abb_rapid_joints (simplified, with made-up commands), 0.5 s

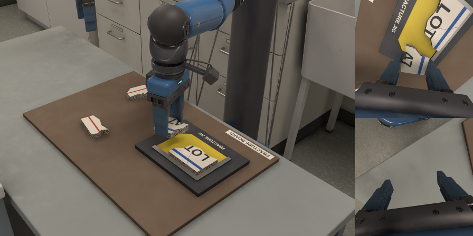R joints -31 16 96 0 -112 31, 461 12 121, 0 0 -100, 0 100 0, 94. L joints 43 13 90 0 -103 -94, 402 512 66, 0 0 -100, 78 62 0, 53. Torso joints 794. Base. Camera 682 1209 595, -33 -76 -57, -92 39 1
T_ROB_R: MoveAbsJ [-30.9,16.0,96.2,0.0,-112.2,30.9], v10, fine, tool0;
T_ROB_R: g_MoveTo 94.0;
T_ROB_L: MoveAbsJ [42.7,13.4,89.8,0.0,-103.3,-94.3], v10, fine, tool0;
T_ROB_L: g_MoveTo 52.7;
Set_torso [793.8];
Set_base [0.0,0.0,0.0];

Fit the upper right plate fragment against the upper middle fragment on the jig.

T_ROB_R: MoveAbsJ [-30.8,16.0,96.2,0.0,-112.2,30.9], v10, fine, tool0;
T_ROB_L: MoveAbsJ [44.6,16.1,85.0,0.0,-101.2,-115.5], v50, fine, tool0;
T_ROB_L: g_MoveTo 39.7;
